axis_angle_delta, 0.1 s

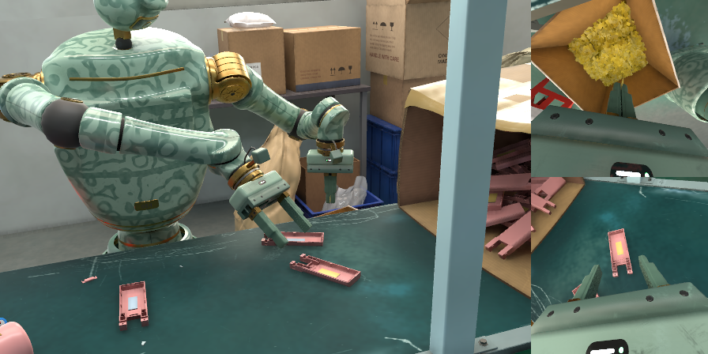R 587 244 65, 63 45 -64, 58 -82 -1, 66. L 287 448 -10, 1 -1 -100, -46 -89 0, 0. Camera 1409 -29 481, -91 25 -33, 28 96 -5

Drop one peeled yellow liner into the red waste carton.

right position: 0.0 0.0 0.0
left position: 0.1 0.0 -0.1; gripper: 4.0
